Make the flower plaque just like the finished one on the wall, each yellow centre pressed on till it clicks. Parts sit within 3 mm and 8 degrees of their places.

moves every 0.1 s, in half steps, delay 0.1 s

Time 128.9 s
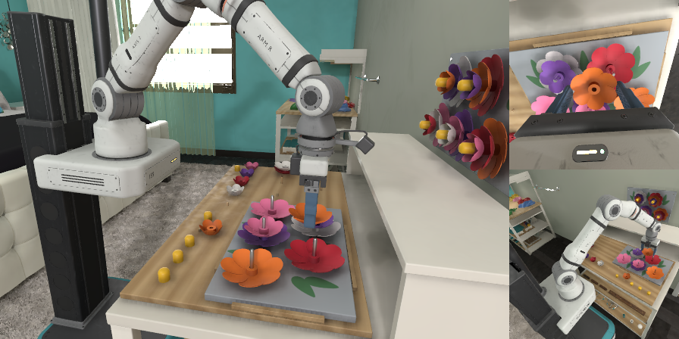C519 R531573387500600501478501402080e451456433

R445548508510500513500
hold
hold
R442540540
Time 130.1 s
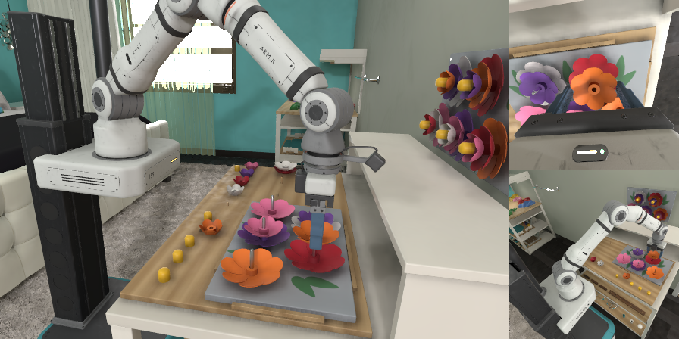C519 R532579379500600500478500403080e454463427

R439574542
R437572543
R438564540
R436554541
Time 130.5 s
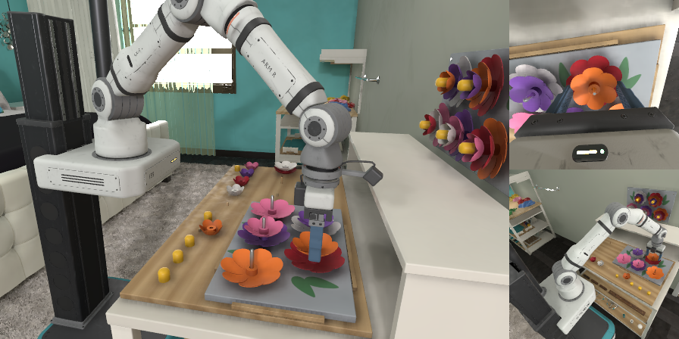C519 R532584379500600500478500403080e456465426

hold
hold
hold
R436544541512500516511
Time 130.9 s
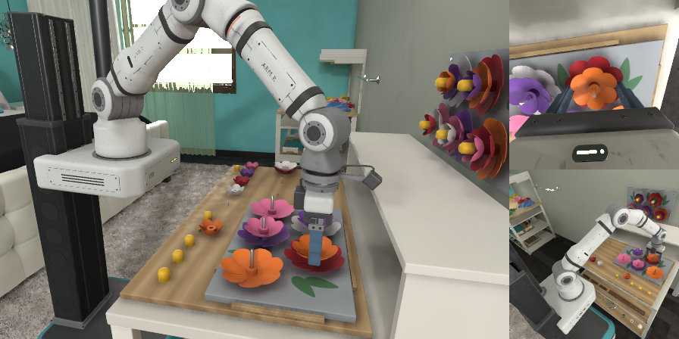C519 R532585379500600500478500403080e456466426

hold
R437544543512500514500
hold
R436532541
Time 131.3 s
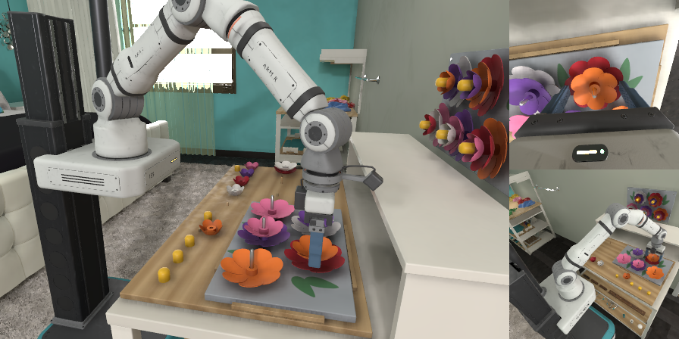C519 R532585379500600500478500403091e456466426

R436510541
R439490558
R441478589510500513500
R442486621510500513503
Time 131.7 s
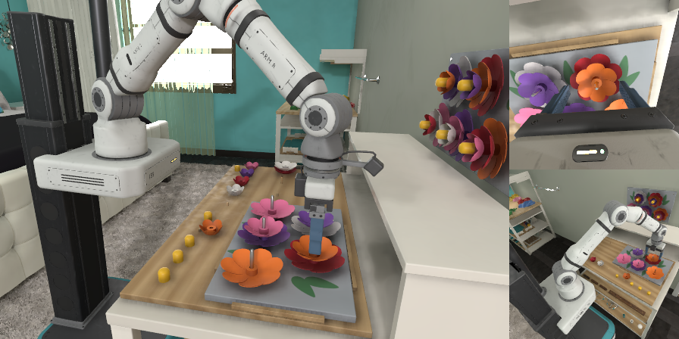C519 R532578382500600500478500403091e454463428

R441502635507500512500
R442518639
R443524638507498512500
R446526635
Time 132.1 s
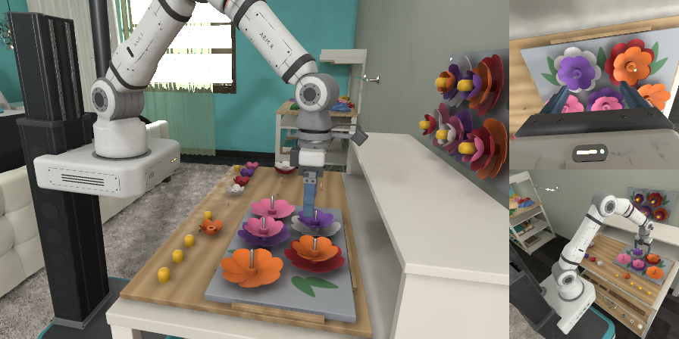C519 R532572404500600499478499402094e451452440

R447526632
R446526630507498512500
R446526628504498511500
R448524627
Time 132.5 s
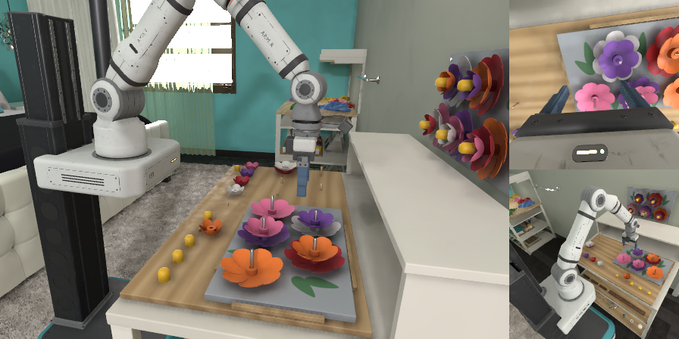C519 R531572428500600500479500402094e450446452

R449522624
R450522623503500510500
R451522620
R452520617501498511500
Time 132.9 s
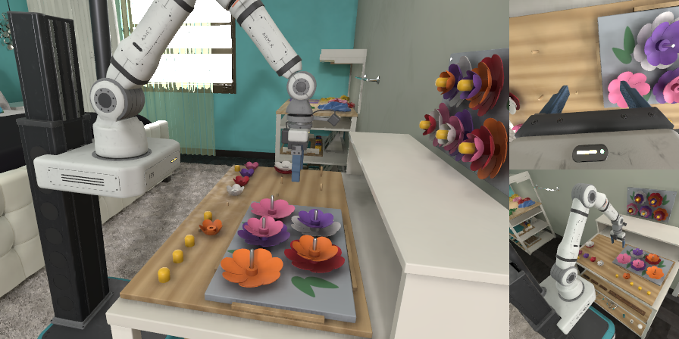C519 R531572453500600500479500402094e449443464

R454518616
R455518615501498509500
R456518613
R460518611498500508500
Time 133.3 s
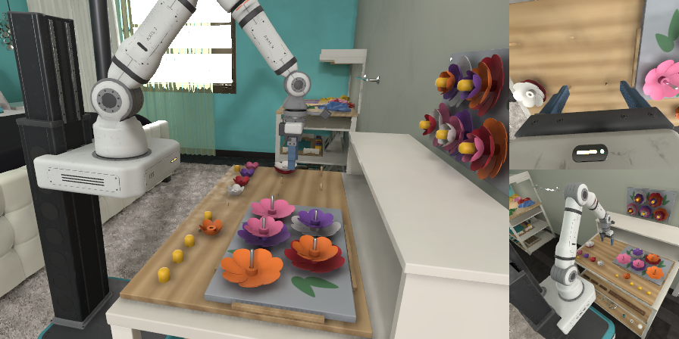C519 R530572477500600500481500402094e448442475

R461518610
R461520610498498508500
R465524608
R466536602
